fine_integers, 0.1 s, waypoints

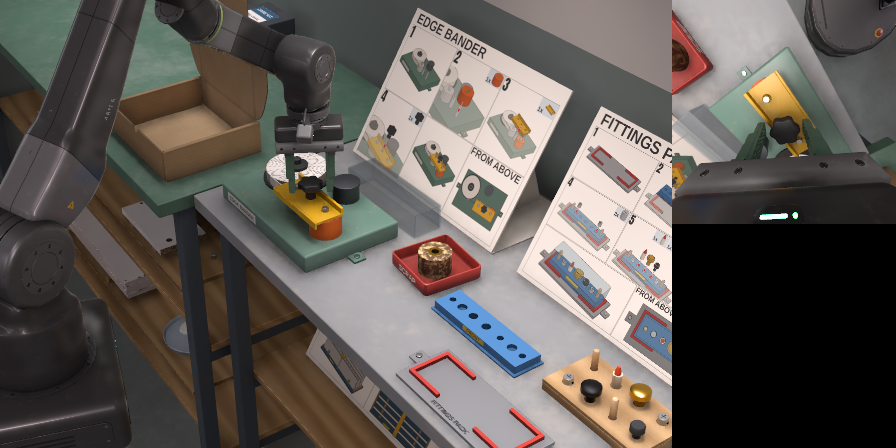R 537 289 107, 0 0 -100, -97 23 0, 52. Base. Camera 150 -1275 1095, 22 80 -55, 96 -28 -2
53686,28897,10655,-19495,24601,21,5196,0,0,0

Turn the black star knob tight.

53694,28936,10702,-27989,14284,34,5196,-13,10,1
